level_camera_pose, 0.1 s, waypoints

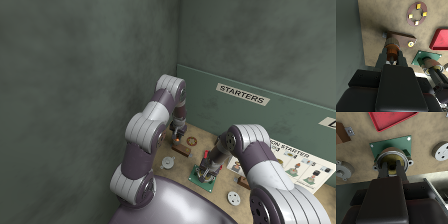R 217 828 253, 0 100 1, 87 0 -49, 24. L 60 766 459, 0 100 0, 87 0 -49, 30. Base. Camera 930, 0 75 66, 100 0 0
R554707313500600501587500451024 L515691365500600500587500451030 B500500500

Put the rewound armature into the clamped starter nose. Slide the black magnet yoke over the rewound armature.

R554707313500600501587501451014 L515691365500600500587500451020 B499500500
